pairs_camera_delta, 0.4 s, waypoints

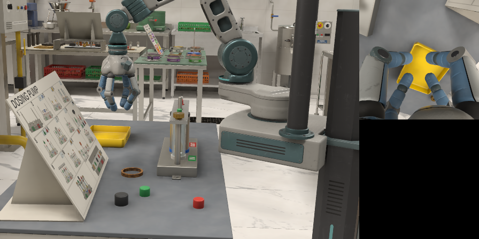R -194 -49 1525, -2 97 23, -94 -10 34, 40, tips 0 -29 157, 29 0 157, 0 30 157, -30 0 157. Base. Camera 463, 3 -97 -24

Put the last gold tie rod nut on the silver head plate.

position x=-88 y=+11 z=+114 rotation rx=+0.7 ry=-24.5 rz=-5.6 grip=+1 index index_x=+0 index_y=+0 index_z=+0 middle middle_x=+0 middle_y=+0 middle_z=+0 ring ring_x=+0 ring_y=+0 ring_z=+0 | base forward=+0 left=+0 turn_left=+0.0
